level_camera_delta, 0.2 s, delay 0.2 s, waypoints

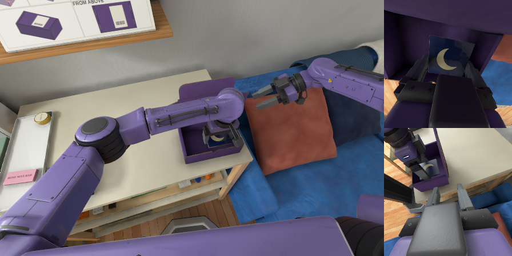R 249 503 447, -82 57 -8, -10 0 100, 44. L 99 583 336, -2 100 7, 98 0 22, 90. Base. Head -6 57. Camera 1420, 0 84 54, 100 0 0

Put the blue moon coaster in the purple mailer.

R500500500 L498540502500500500496 B500500500 E500499
